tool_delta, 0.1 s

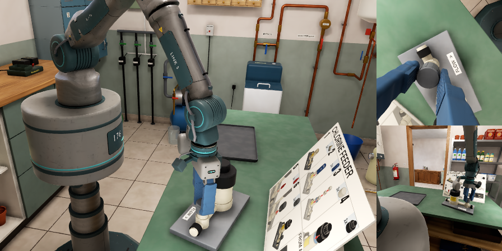R 47 505 660, 0 100 -1, -29 1 96, 37. Camera 1386, 1 40 92, 100 -3 0

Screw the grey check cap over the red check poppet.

R491498501499499557494
